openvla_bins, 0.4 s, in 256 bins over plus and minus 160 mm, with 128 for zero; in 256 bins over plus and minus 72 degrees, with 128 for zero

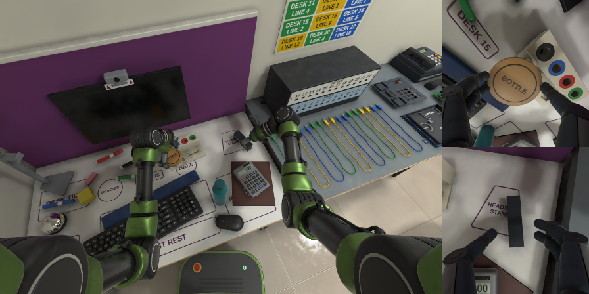R 126 -42 951, -31 13 94, 79 -51 33, 61, tips 0 -40 146, 12 39 147, -12 39 147. L -215 38 880, 0 54 84, 34 -79 51, 83, tips 0 50 145, 12 -50 147, -12 -50 147. Base. Head 0 57. Camera 1597, 0 -54 -84

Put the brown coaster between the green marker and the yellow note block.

128 128 128 128 128 128 125 128 128 128 128 128 128 128 128 128 37 157 116 127 111 100 138 128 128 128 128 128 128 128 128 128 128 128 128 128 128
